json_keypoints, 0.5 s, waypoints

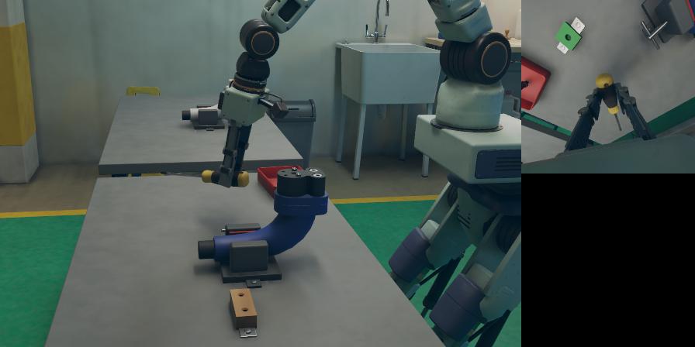R 544 16 104, 18 -11 -98, 49 87 -1, 32. Base. Camera 662 1175 476, -15 -94 -30, -99 15 2
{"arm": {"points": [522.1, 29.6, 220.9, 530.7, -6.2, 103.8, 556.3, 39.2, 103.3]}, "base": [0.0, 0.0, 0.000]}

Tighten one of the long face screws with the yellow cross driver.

{"arm": {"points": [522.1, 29.8, 221.1, 538.9, 7.8, 103.9, 548.7, 25.2, 103.8]}, "base": [-13.0, -38.4, 0.000]}
